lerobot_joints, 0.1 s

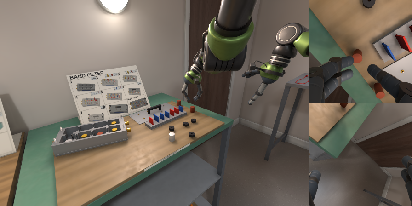R joints 5 -24 139 16 -108 25, 395 -223 185, 67 -7 -74, 62 -48 62, 126, tips 0 -75 146, 12 74 147, -12 74 147. L joints -35 36 54 -40 -96 -84, 596 -59 101, 0 1 -100, 45 89 0, 22, tips 0 20 145, 12 -19 147, -12 -19 146. Torso joints 783. Base. Camera -43 417 404, 86 -34 -38, -39 -92 -6
{"right_j1.pos": 5.2, "right_j2.pos": -24.4, "right_j3.pos": 138.6, "right_j4.pos": 16.1, "right_j5.pos": -108.1, "right_j6.pos": 25.0, "right_grip.pos": 100, "right_thumb_x.pos": 0.0, "right_thumb_y.pos": -74.9, "right_thumb_z.pos": 145.6, "right_index_x.pos": 11.5, "right_index_y.pos": 73.7, "right_index_z.pos": 146.7, "right_middle_x.pos": -11.5, "right_middle_y.pos": 73.7, "right_middle_z.pos": 146.7, "left_j1.pos": -35.4, "left_j2.pos": 35.9, "left_j3.pos": 54.1, "left_j4.pos": -39.8, "left_j5.pos": -95.7, "left_j6.pos": -83.6, "left_grip.pos": 17, "left_thumb_x.pos": 0.0, "left_thumb_y.pos": 20.1, "left_thumb_z.pos": 145.3, "left_index_x.pos": 11.5, "left_index_y.pos": -19.2, "left_index_z.pos": 146.8, "left_middle_x.pos": -11.5, "left_middle_y.pos": -18.7, "left_middle_z.pos": 146.2, "t1.pos": 783.1, "forward.pos": 0.0, "left.pos": 0.0, "turn_left.pos": 0.0}

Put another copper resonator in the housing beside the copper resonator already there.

{"right_j1.pos": 5.1, "right_j2.pos": -24.4, "right_j3.pos": 138.7, "right_j4.pos": 16.1, "right_j5.pos": -108.1, "right_j6.pos": 25.0, "right_grip.pos": 100, "right_thumb_x.pos": 0.0, "right_thumb_y.pos": -74.8, "right_thumb_z.pos": 145.6, "right_index_x.pos": 11.5, "right_index_y.pos": 73.6, "right_index_z.pos": 146.8, "right_middle_x.pos": -11.5, "right_middle_y.pos": 73.6, "right_middle_z.pos": 146.8, "left_j1.pos": -36.0, "left_j2.pos": 37.0, "left_j3.pos": 50.9, "left_j4.pos": -39.4, "left_j5.pos": -94.2, "left_j6.pos": -81.7, "left_grip.pos": 17, "left_thumb_x.pos": 0.0, "left_thumb_y.pos": 19.5, "left_thumb_z.pos": 145.3, "left_index_x.pos": 11.5, "left_index_y.pos": -18.6, "left_index_z.pos": 146.9, "left_middle_x.pos": -11.5, "left_middle_y.pos": -18.1, "left_middle_z.pos": 146.1, "t1.pos": 783.1, "forward.pos": 0.0, "left.pos": 0.2, "turn_left.pos": 0.0}
